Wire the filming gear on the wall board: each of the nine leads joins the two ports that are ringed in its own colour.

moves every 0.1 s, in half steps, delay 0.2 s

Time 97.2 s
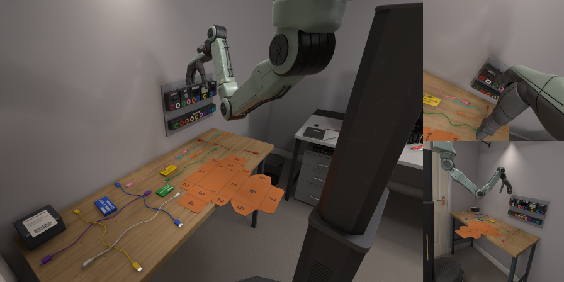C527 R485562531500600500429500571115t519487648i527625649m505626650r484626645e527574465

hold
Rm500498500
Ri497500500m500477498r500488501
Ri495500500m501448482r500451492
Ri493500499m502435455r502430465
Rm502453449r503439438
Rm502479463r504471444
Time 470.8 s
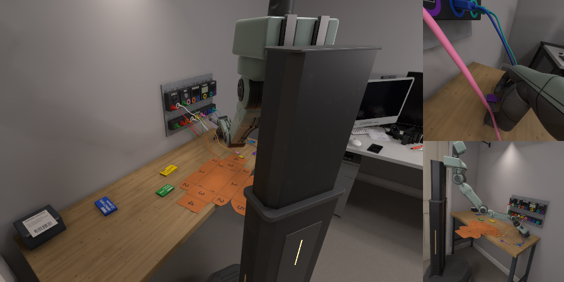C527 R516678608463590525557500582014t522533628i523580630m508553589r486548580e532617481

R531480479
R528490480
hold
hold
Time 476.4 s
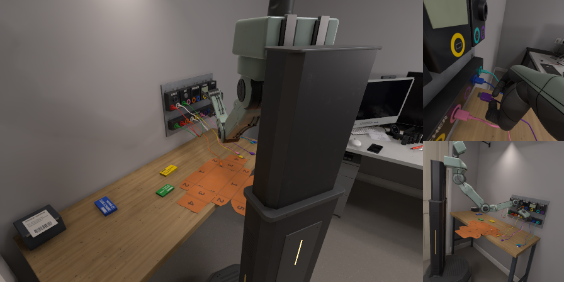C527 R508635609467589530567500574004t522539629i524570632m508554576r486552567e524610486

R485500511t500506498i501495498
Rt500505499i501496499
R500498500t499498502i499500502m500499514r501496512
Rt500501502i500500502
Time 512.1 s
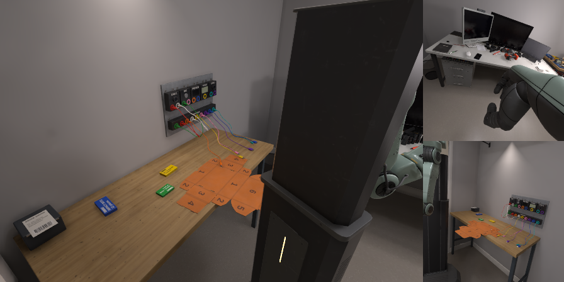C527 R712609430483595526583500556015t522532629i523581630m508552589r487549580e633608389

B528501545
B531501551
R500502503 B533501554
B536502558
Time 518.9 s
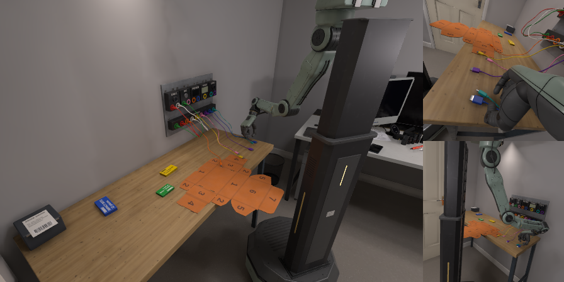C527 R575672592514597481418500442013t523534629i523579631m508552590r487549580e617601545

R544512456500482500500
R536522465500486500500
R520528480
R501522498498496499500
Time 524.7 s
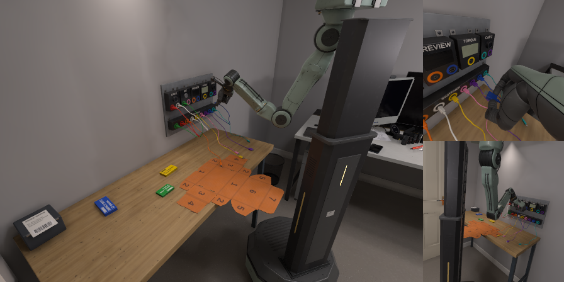C527 R511605583461590518541500591004t524540628i524573630m508554576r487552567e592602519

R446500535500526500500
R456504533500520500500
R466504526500516500500
R483502514
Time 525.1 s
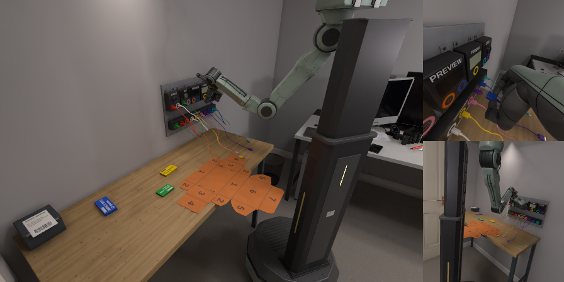C527 R498605591466590527561500579004t524540628i524573630m508554576r487552567e576592524

hold
Rt502525485i506475483
Rt501522488i505478486m500501498r499500499
Rt501518491i504481489m500501497r499501498
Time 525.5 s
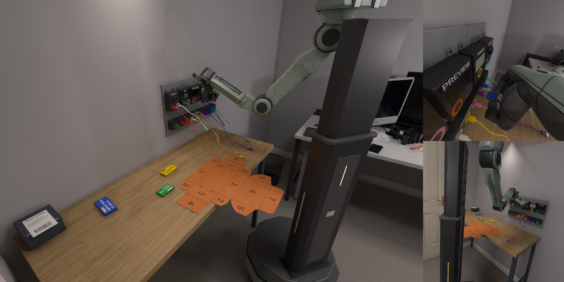C527 R496605593467590528564500577004t524540628i524573630m508554576r487552567e573590525

Rt500514493i503485491
R496500502t500511494i503487493m500500499r500501500
R485498511499496486500m500499501r500500501
R474496517498490475500
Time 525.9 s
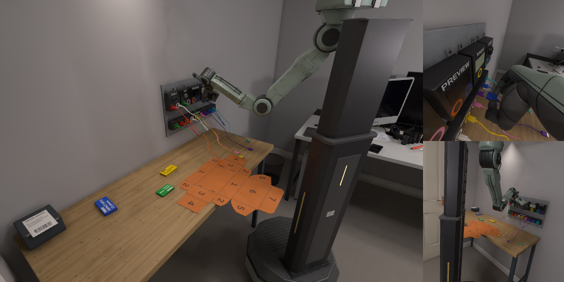C527 R496605593467590528563500577005t523539628i524573630m508555573r486553565e573590525

R469496521498488469500t501514494i502486492m500500502r500499501
R472498520498488472500t500512495i501487493
R480498514500492484500t501514494i502486492m500500501
R491498508501498496500t502517492i503483490
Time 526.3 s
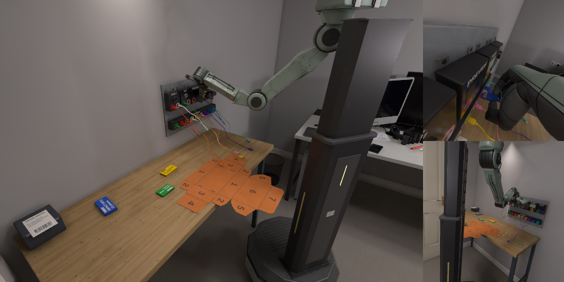C527 R490605597484596524556488582006t523539628i524572630m508555575r486552567e563581528

R497498503
R499498502t501512494i502487493
hold
hold
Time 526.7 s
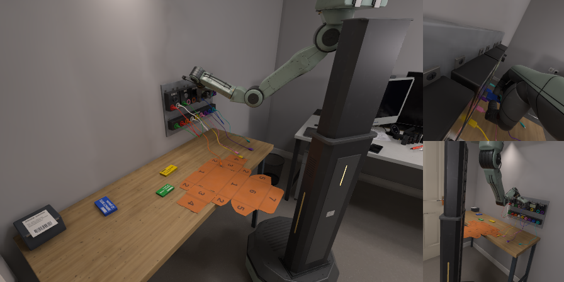C527 R489604598486596525555487583005t523539628i524572630m508554575r486552567e561579529

R502498501
R502498504
hold
R499498502
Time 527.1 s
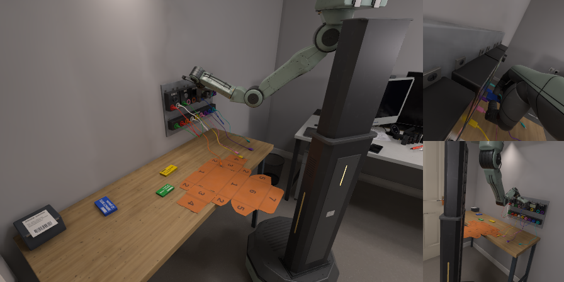C527 R489604599486596525555487583006t523539628i524572630m508554575r486552567e561579529

R496498502
R495500503
R496500505
Rt502514494i503486492
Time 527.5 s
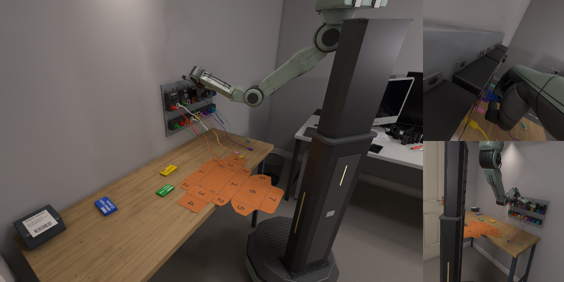C527 R488604599486596525555487583006t523539628i524572630m508554575r486552567e561578530

R497498503t502517492i503483490
R496498505t503520490i504481488
Rt504523488i505478486
R496498502t505526485i506476483
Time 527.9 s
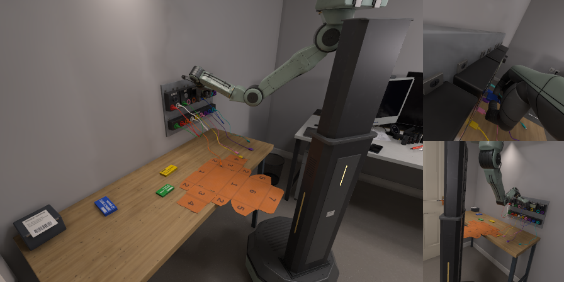C527 R488604600486596525555487583006t522539628i524572630m508554575r486552567e561578530

Rt505528483i506473481
hold
Rt505530482i507472480
hold
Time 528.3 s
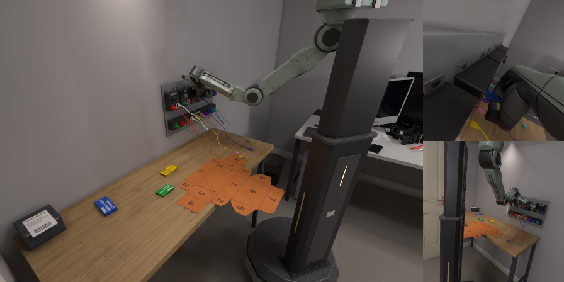C527 R488604599486596525555487583005t523539628i524572630m508554575r486552567e560578530

R493500502499506502500
R490498502499512502500
R489498504500514503500
R486498504500514506500
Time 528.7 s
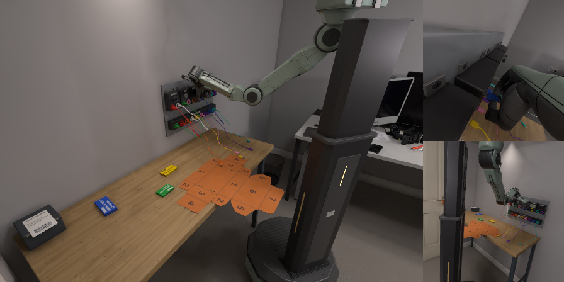C527 R488604599487596525558488580005t523539628i524572630m508554575r486552567e559576530

R485498505500508506500
R486498509
R489498509502500501500
R486498509503500503500
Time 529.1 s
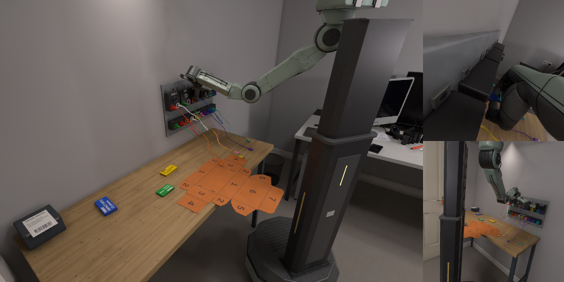C527 R486604599486596526564489576005t522540628i524572630m508554575r486552567e557574531

R485498511
R484498512502500501500
R485498511502500501500
R484498510503500503500
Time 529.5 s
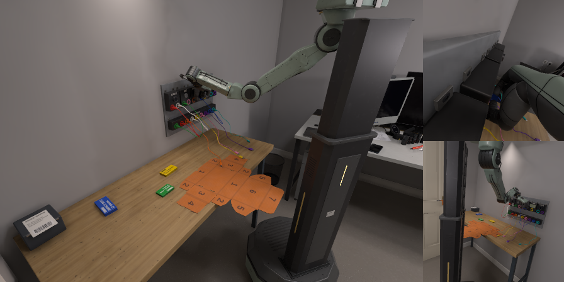C527 R486604600485595527564489576005t521540628i524573631m508554575r486552567e557573531

hold
hold
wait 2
R493500502
R501500496
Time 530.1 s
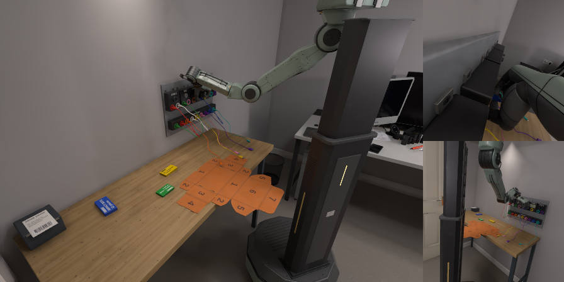C527 R486604600484595528565489575005t520540628i524573631m508554575r486552567e557573531

R502500494
hold
hold
Rt504529481i506471480
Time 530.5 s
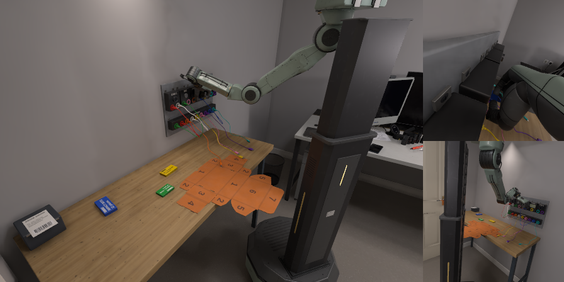C527 R486604600483595528564489576005t522540628i524573631m508554575r486552567e558575530

R500498497500500500500
hold
R497498500
R494498500500502500500
R492498503502504501500
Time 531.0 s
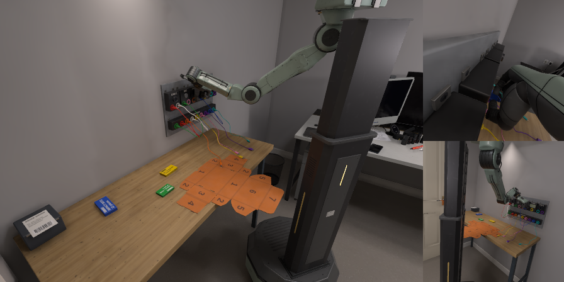C527 R486604600484595528564489576004t522540628i525573631m508554575r486552567e558575530

R489498504503504503500
R488498505505502504500
R486498504
R485500505503498503500
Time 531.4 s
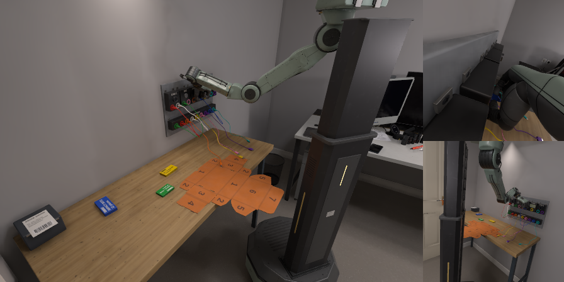C527 R486604600483594529567489574004t521540628i525573631m508554575r486552567e557573530

R483500507
hold
R482500506
hold
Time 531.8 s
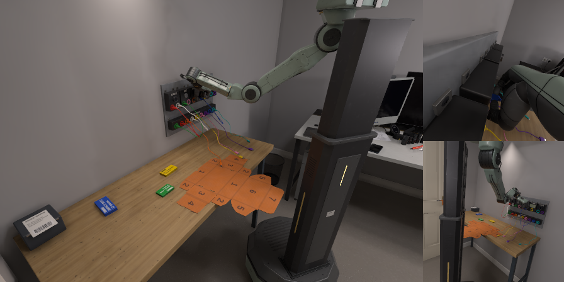C527 R485604600482593531567489574004t519541628i524574632m508554575r486552567e557574530

hold
R493500502t506524486i505473483
R498500499500500500500t503511495i502488494
R500500497t499500500i500499500
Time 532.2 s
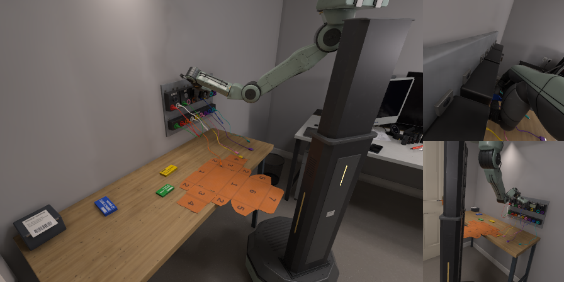C527 R485604600482593531567489574003t519541628i524574632m508554575r486552567e557574530

Rt500499500i500501500
hold
R503500497t500499500i500500499
R511486491500496500500t500498500i500501500
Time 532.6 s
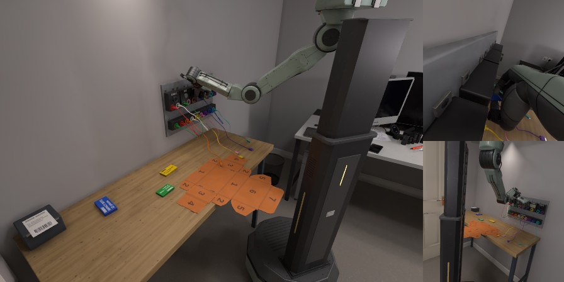C527 R485603600481593531567489574006t519540628i524576632m508554575r486552567e557574530

R523474483500494500500t500493500i499504499m500499503r500499502
R535476475500488503500t502492500i499506498m500498508r500497507
R542486470499480504500t503494501i499504499m500499510r501497509
R546494468498476506500m500499509r501498508
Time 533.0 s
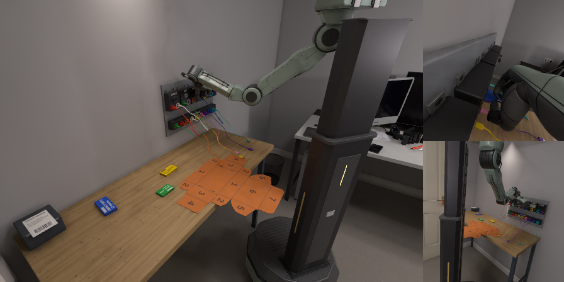C527 R488600597480593530564490576011t519536628i524578632m508554577r486551568e562580528

R547496470498476506500m500500506r500500506
R550496467496472505500t501500500i500499500m500500504
R554494462495470506500r500500502
R561496460495468506500r500500501
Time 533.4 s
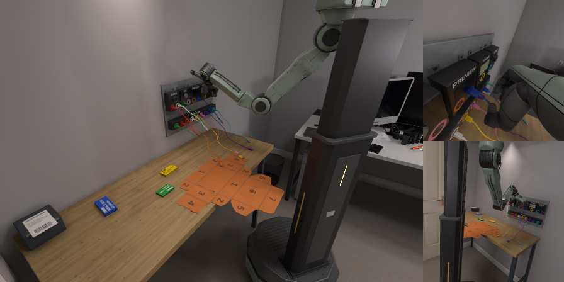C527 R498598590471593523549494587016t522532629i523581631m508552588r487548578e576592523

R565504459495460503500
R567514460495454503500
R564528469496450499500
R561544476498446496500
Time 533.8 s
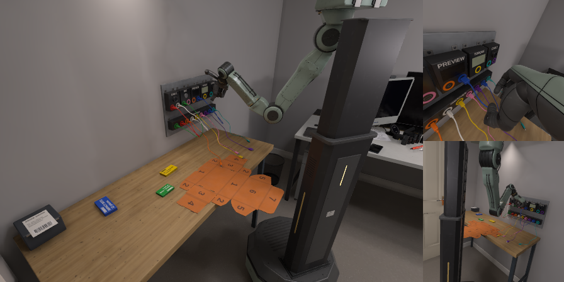C527 R511598580462592510522499597016t522532629i523581631m508552589r486549579e595603519

R557552480500444494500
R554556483500444494500
R553558485501444493500
R553558485501446493500
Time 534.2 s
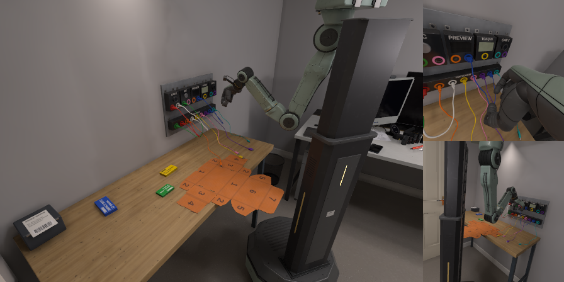C527 R525608574465593493481500598016t522532629i523581631m508552589r486549579e616609514

R551558484502446494500
R549558487504444495500
R547562488504444495500
R545564488504444495500
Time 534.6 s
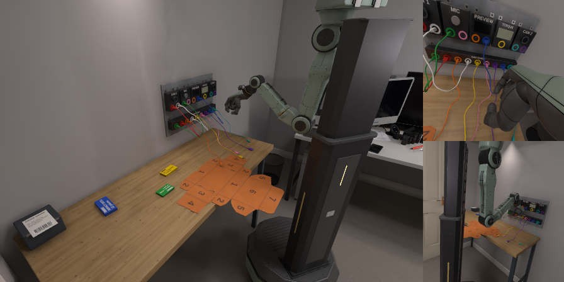C527 R537621570475595482442500581016t522532629i523581631m508552589r486549579e628610507

R540566490503444497500
R539568492503444497500
R538570493505444497500
R536570495505444497500
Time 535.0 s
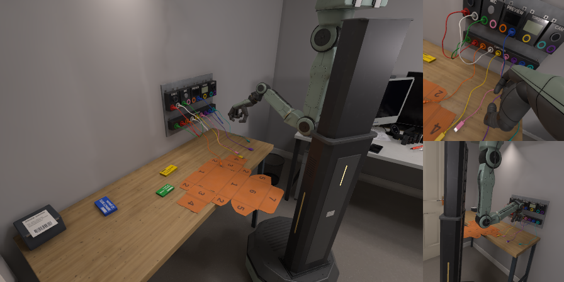C527 R547636568486596476413500549016t522532629i523581631m508552589r486549579e631610505

R536570495504444498500
R536570495506444500500
R535570493506444500500
R532564493504446498500
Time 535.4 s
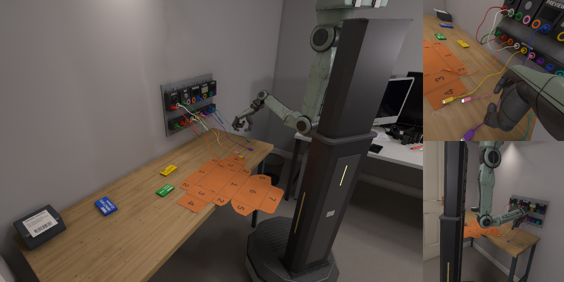C527 R556651566498597476400500508016t522532629i523581631m508552589r486549579e629610509

R521548497501454498500
R508532499500460500500
R501524498498462499500
R498522499498464499500
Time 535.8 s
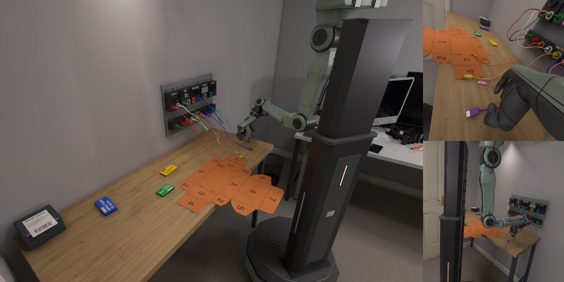C527 R562664565506598479404500470016t522532629i523581631m508552589r486549579e625609516

R497522500498466499500
R498520499498468499500
R498516499498470499500
R499514502498476499500
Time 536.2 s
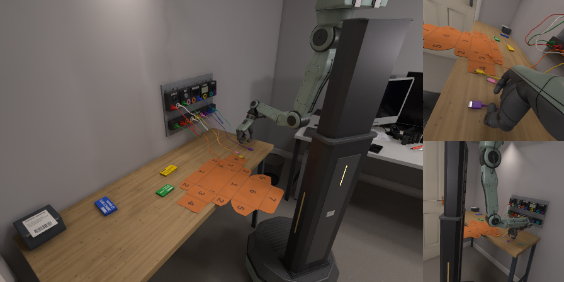C527 R562669565512597481416500445016t522532629i523581631m508552589r486549579e620608524

hold
hold
R501500498500500500500
hold
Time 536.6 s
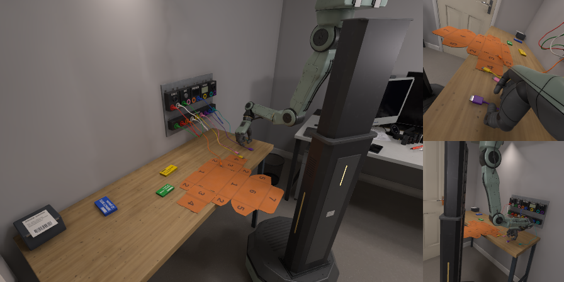C527 R562672565516597482425500434016t522532629i523581631m508552589r486549579e617607527

R503502497500496500500
R512508489500486500500
R524514481500478500500
R527522478501476498500
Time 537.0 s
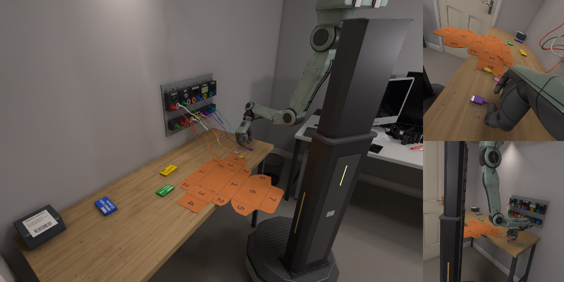C527 R563672565516597482427500432016t522532629i523581631m508552589r486549579e617607527

R521528481501480498500
R511530491
R503526497
R499514502
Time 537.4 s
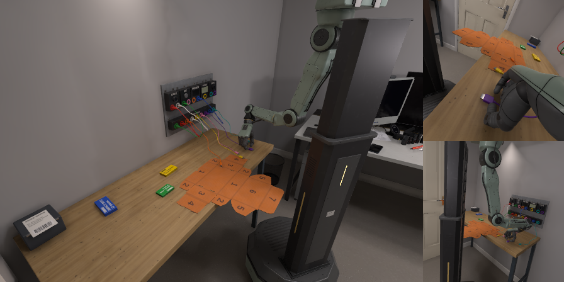C527 R568677561519597485438500421016t522532629i523581631m508552589r486549579e617607525

R500508500500500500500
hold
hold
Rt499501501i500499501
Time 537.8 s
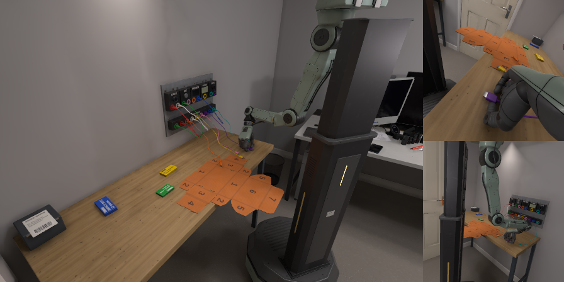C527 R568679561519597485439500421015t523532628i523580630m508552589r486549579e617607526

Rt499504501i500496501
hold
Rt499504501i500496501
Ri500496501
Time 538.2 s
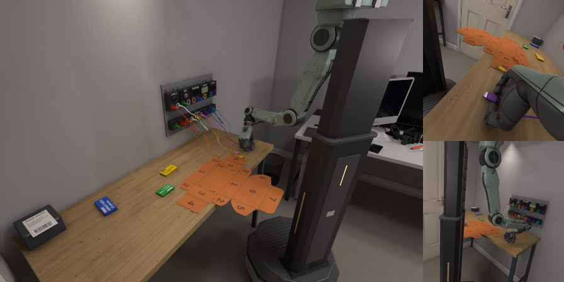C527 R568679561519597486439500421012t523534628i523577630m508552589r486549579e617607526

Rt499503500i500495500
hold
Rt499503500i500498500
Rt500505499i501494498
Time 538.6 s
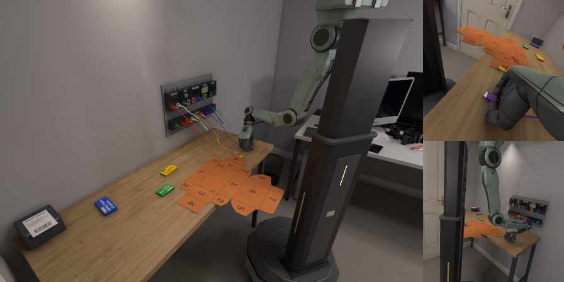C527 R568679561519597486438500421008t523536628i524573630m508552589r486549579e617607526

Rt501516493i503484492m500500497r500500497
Rt503526486i505475484m500500496
Rt503527485i506474483r500500496
Rt503528484i506473482m500500496r500500497
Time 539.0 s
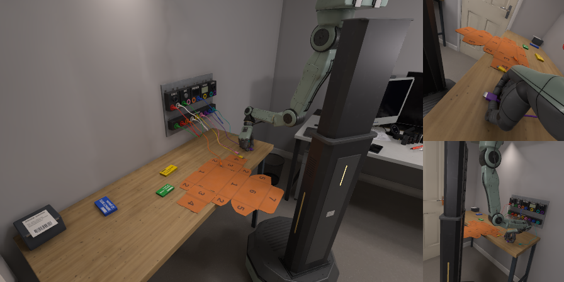C527 R568679561519597485439500421005t523538627i524572630m508552587r486549577e617607526

Rt503528484i506472482m500500496r500500497
R501508498m500500496r500500497
Rm500500496r500501497
hold
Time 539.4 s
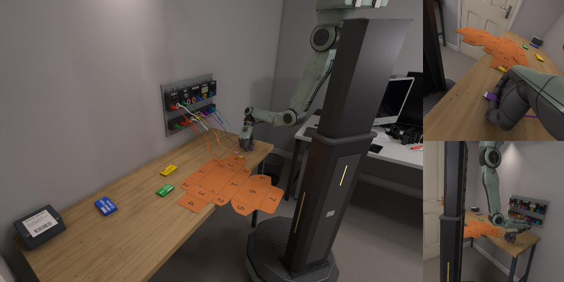C527 R568679561519597485439500421004t524539628i524572630m508553582r486549573e617607526

Rm500500496r500501497
hold
R499500502500510500500m500501497r500501497
R496492505500522500500
